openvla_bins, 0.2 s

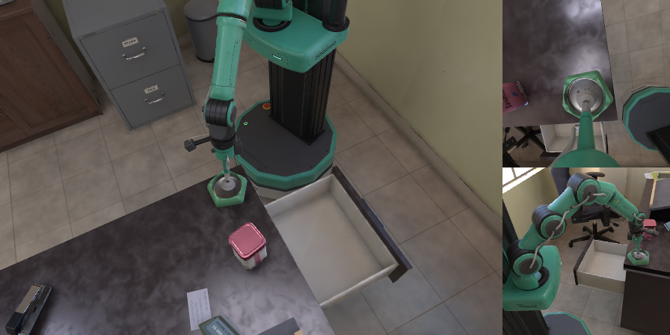R -70 53 1024, 2 69 72, -32 -68 66, 40. Camera 1670, -8 -53 -84

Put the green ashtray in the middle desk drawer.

129 136 137 128 128 128 255
